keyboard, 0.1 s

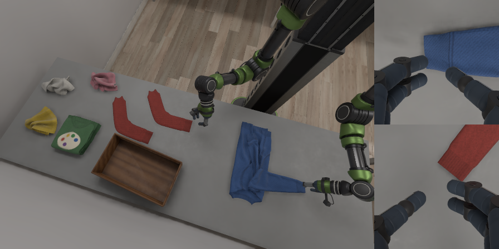R 67 884 345, -24 97 -11, -48 -2 88, 24, tips 0 -21 146, 12 20 146, -12 20 147. L 657 982 2, 0 100 0, -97 0 25, 20, tips 0 19 145, 12 -18 147, -12 -18 146. Base. Camera 1835, 1 94 34, 100 -1 0

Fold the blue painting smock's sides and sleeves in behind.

L> f9 q2 x1
